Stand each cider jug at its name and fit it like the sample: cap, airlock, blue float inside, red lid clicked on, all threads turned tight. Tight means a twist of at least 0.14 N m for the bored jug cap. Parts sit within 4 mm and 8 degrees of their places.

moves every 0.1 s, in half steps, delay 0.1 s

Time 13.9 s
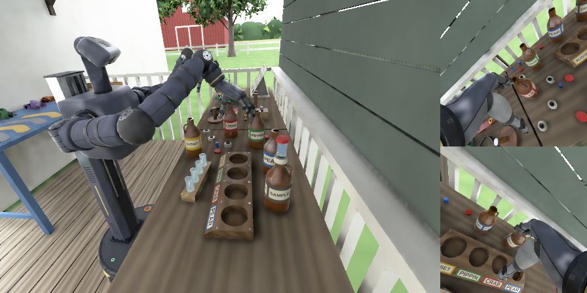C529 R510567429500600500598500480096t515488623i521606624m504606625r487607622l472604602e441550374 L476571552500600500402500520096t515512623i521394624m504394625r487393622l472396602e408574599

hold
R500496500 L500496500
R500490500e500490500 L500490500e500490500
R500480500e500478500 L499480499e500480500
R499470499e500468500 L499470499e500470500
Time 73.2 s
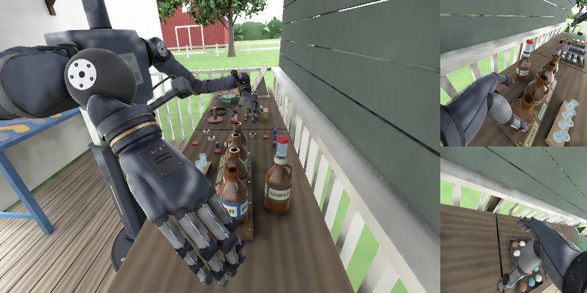C529 R487559297500600500576500435096t515474615i521620615m504620616r487621613l472616593e387512319 L520584472455574450425500567095t515508624i523399625m506396626r490460567l479461560e459565557

L451506583513506488500t500490500i500509500m500512500
L442524597516508485500t500493500i500511500m500512500
L441536598516510485500t500492500m500512500
L441546595516510485500t500490500i500501500m500501500r500500499l500500499e405492533
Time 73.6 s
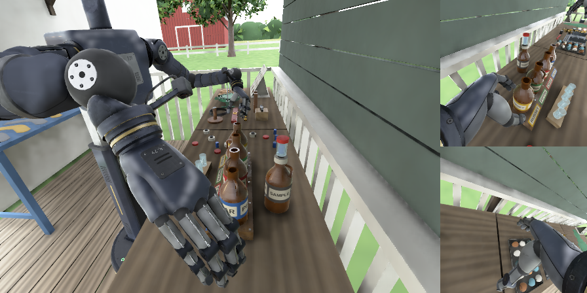C529 R487559297500600500576500435096t515474615i521620615m504620616r487621613l472616593e387512319 L511585489460582458428500569063t515492625i523414626m506413626r490460567l479461560e448558569

L441550595516508485500t501473496i500508499m500508498r500500497l500500498
L442552597515508484500t500496499i500504499m500504499r500500499l500500499
L442556597515508484500t501485497i499512499m500513498r500500498l500499499
L444558595516508485500t499514501i500497500m500498501r500500501l500500501
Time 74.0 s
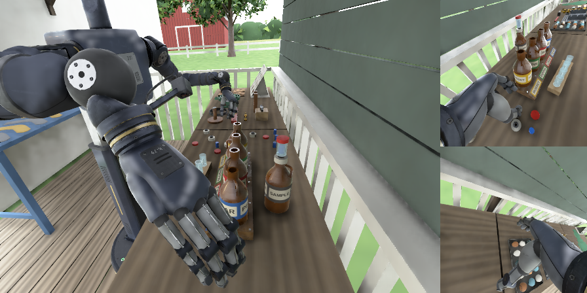C529 R487559297500600500576500435096t515474615i521620615m504620616r487621613l472616593e387511319 L498596510469590471432501574035t516472623i523423625m506421624r490460565l479461558e426557574

L444558595516508485500
L442560594515508484500
L442562594515508484500t500506501
L444560592515508484500
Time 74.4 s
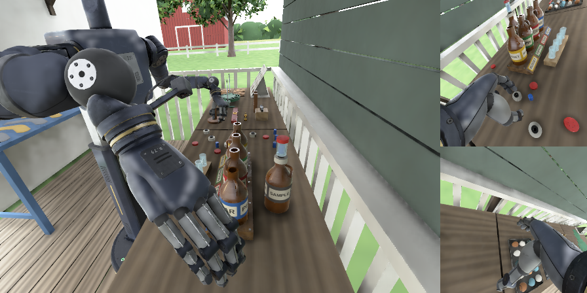C529 R487559297500600500576500435096t515474615i521620615m504620616r487621613l472616593e387511319 L486609532480596482437501577049t515485624i523421625m506420625r490460566l478461559e405557572

L444560592515508484500
L445562591513508482500e445520461
L448562588512508484500e456526459
L454552575510508488500
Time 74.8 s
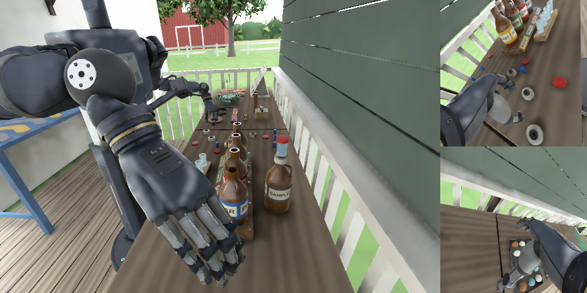C529 R487559297500600500576500435096t515474615i521620615m504620616r487621613l472616593e387512319 L474622553492599493441501581052t515487625i523420625m506420625r490460566l478461559e391559566

L465536557509506489500
L479522533
L492510512503500497500
hold
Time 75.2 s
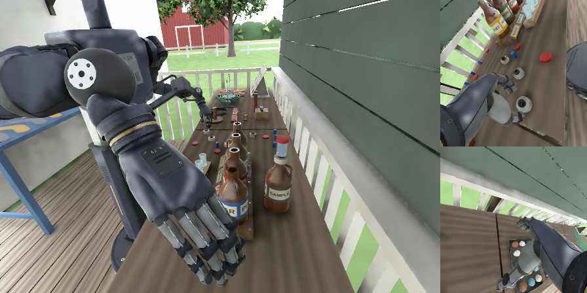C529 R487559297500600500576500435096t515474615i521620615m504620616r487621613l472616593e387512319 L466631566500600499445501583052t515487625i523420625m506420625r490460566l478461559e386561562

hold
L500500500
hold
hold
L501508499
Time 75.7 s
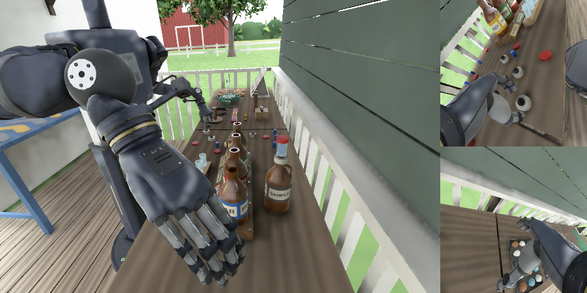C529 R487559297500600500576500435096t515474615i521620615m504620616r487621613l472616593e387512319 L466631566500600500445500583052t515487625i523420625m506420625r490460566l478461559e386561562

L501520499
L501530499
L501536499
L500534500501502501500
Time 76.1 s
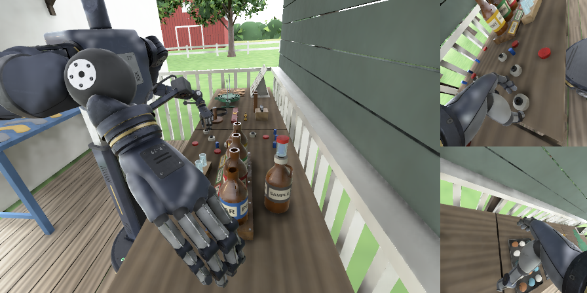C529 R487559297500600500576500435096t515474615i521620615m504620616r487621613l472616593e387512319 L467636566500600500445500583052t515487625i523420625m506420625r490460566l478461559e387562561

L500526500
L500516500500500500500
hold
hold
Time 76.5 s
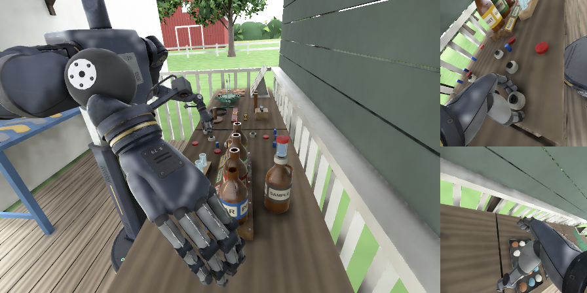C529 R487559297500600500576500435096t515474615i521620615m504620616r487621613l472616593e387512319 L467642566500600500445500584052t515487625i523420625m506420625r490460566l478461559e389565560

Lt500494500i500505500m500505500
L500500500t500487500i500512500m500512500
Lt500487500m500512500
Lt500497499i500501500m500501499
Lt501490497i500502499m500502498r500500498l500500499
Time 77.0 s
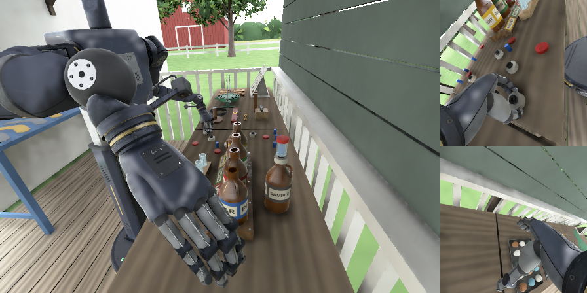C529 R487559297500600500576500435096t515474615i521620615m504620616r487621613l472616593e387512319 L467641566500600500445500584036t515480625i524428625m506428626r490460566l478461559e389565560

Lt502481495i499506498m500506497r500500497l501500497
Lt502478494i499510498m499510497
Lt502480495r500500497l501499497
Lt502480495i499512498m500512497r500500497
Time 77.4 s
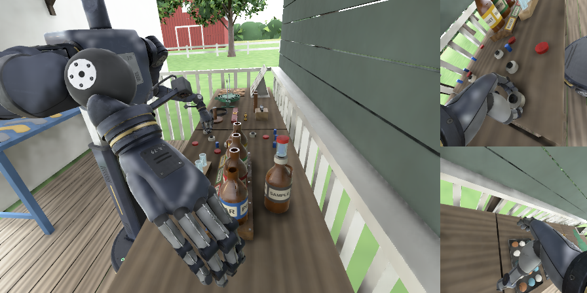C529 R487559297500600500576500435096t515474615i521620615m504620616r487621613l472616593e387512319 L467642566500600500445500584035t515477624i524427625m506427625r490460563l479461557e389565560

Ll501499498
Lt502479495m500511497r500500497l500500498
L501494499
L502472496r500499497l500500498
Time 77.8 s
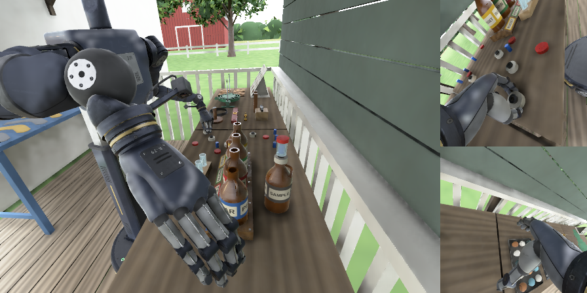C529 R487559297500600500576500435096t515474615i521620615m504620616r487621613l472616593e387512319 L467642566500600500445500584034t515478624i524428625m506428625r490460560l479460554e389565560

L503446486500502500500
L512426459500508500500
L521418434500512500500m500510497r500499499l500499499e490484509
L526420419500514500500e502506496
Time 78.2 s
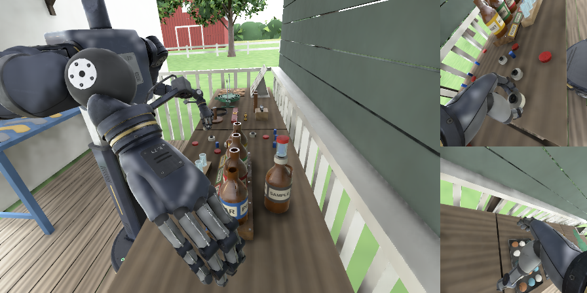C529 R487559297500600500576500435096t515474615i521620615m504620616r487621613l472616593e387512319 L468631562500600500447500585034t515478624i524428625m506428625r490459557l479460552e387561562

L529428411500514500500e514512498
L532434405500516500500r499499499l500499499e528508510
L534440401499518501500
L534444398497518500500
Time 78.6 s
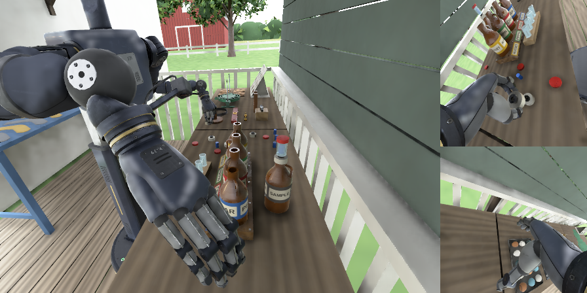C529 R487559297500600500576500435096t515474615i521620615m504620616r487621613l472616593e387512319 L475614542500600501457499590034t515477624i524428625m506428625r490458557l478459551e389562562

L534446398497516500500
L534448398499518501500
L534452395500518500500
L536454394499518499500
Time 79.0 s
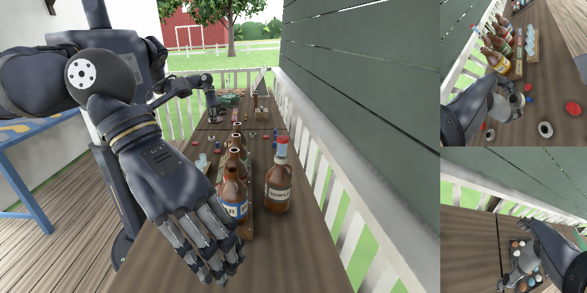C529 R487559297500600500576500435096t515474615i521620615m504620616r487621613l472616593e387512319 L482602519500600501470499595034t515477624i524428625m506428625r490458556l478458551e404564567

L536454394497518500500
L536456394497518500500e631504491
L537458393499518499500e633506473
L537460390499518499500e634510453
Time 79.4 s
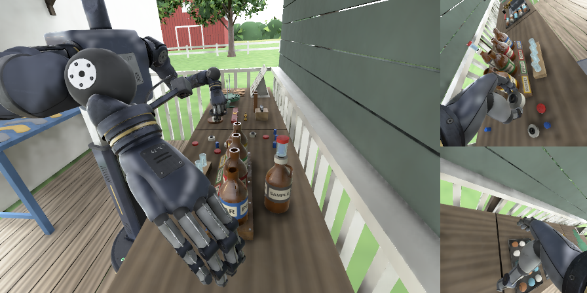C529 R487559297500600500576500435096t515474615i521620615m504620616r487621613l472616593e387512319 L490592496500600501484499599034t515477624i524428625m506428625r490458556l478458551e431565569

L537460390497518500500e627514432
L537462390497518500500e619510420
L537462390497520500500e609510403
L537464387499520501500
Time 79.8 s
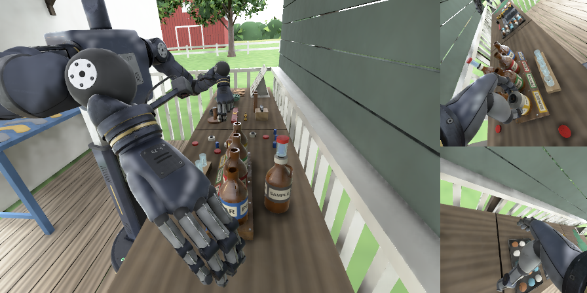C529 R487559297500600500576500435096t515474615i521620615m504620616r487621613l472616593e387512319 L498584472500600501497499600034t515477624i524428625m506428625r490458556l478458551e460567555

L536468385497518500500
L536470388497518500500
L534476398499518499500
L525486420499514499500
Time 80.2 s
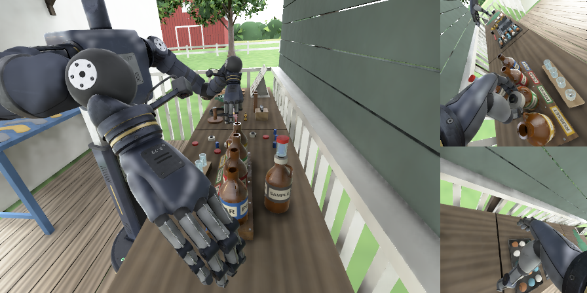C529 R487559297500600500576500435096t515474615i521620615m504620616r487621613l472616593e387512319 L506576447499600501512500599034t515477624i524428625m506428625r490458556l478458551e479567530

L515494445499510499500
L510500475
L503502494
hold
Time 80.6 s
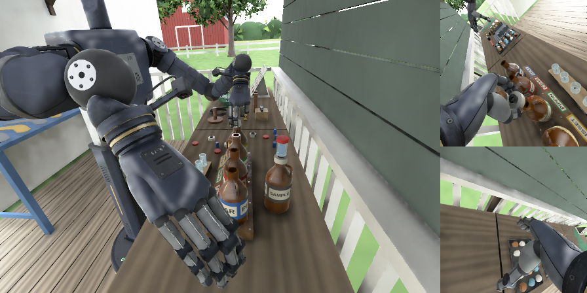C529 R487559297500600500576500435096t515474615i521620615m504620616r487621613l472616593e387512319 L510575434500600501520499598034t515477624i524428625m506428625r490458556l478458551e485565517

hold
hold
L500510500t502474492i498514496m500512496r500499500
L499522501t503465487i497519494m500517494
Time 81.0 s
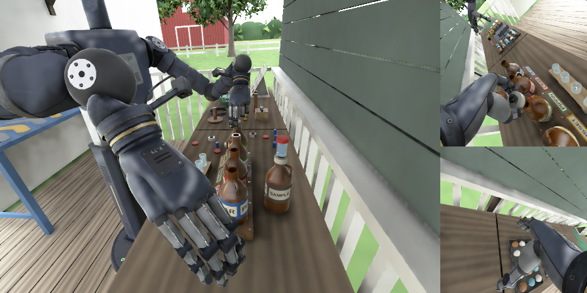C529 R487559297500600500576500435096t515474615i521620615m504620616r487621613l472616593e387512319 L510575434500600500520500598034t515477624i524428625m506428625r490458556l478458551e485565517

L500530503499500501500t504464486i497520494
L500532503t505462485i497521494m499519493
L500530500
L500526500500496500500
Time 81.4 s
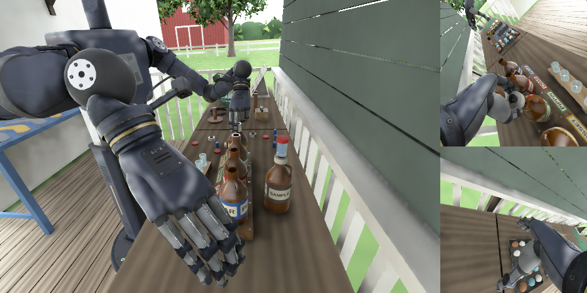C529 R487559297500600500576500435096t515474615i521620615m504620616r487621613l472616593e387512319 L510581434500600500520500598033t514477624i524428625m507428625r490457556l478458551e483567518

L500516500500478500500
L499508501500456500500
L499506501500432500500e467528511
L499506501501416499500
